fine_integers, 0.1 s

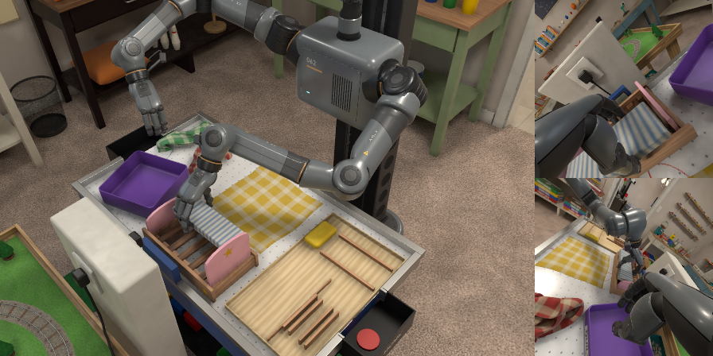R 540 -298 204, -1 0 -100, 37 93 0, 24, tips 17 26 123, 25 67 125, 6 67 124, -14 67 121. L 631 -40 95, 0 8 -100, -100 0 0, 68, tips 15 -5 124, 27 -89 125, 6 -89 125, -18 -111 118. Base. Camera 1115 752 1070, -50 -52 -69, -70 72 -4
53999,-29843,20390,-5850,-30768,-32,2385,1725,2631,12343,2529,6656,12475,560,6677,12437,-1437,6705,12096,63129,-3955,9489,-21877,21779,851,6795,1536,-469,12386,2742,-8897,12455,560,-8933,12513,-1846,-11143,11768,0,0,0

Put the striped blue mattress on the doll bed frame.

54000,-29843,20384,-5849,-30763,-38,2406,1733,2618,12343,2538,6649,12477,560,6609,12398,-1417,6677,12093,65653,-3950,9469,-21869,21749,778,5299,1743,-2471,12298,3042,-7604,12455,260,-8115,12439,-1838,-11159,11773,1,0,2
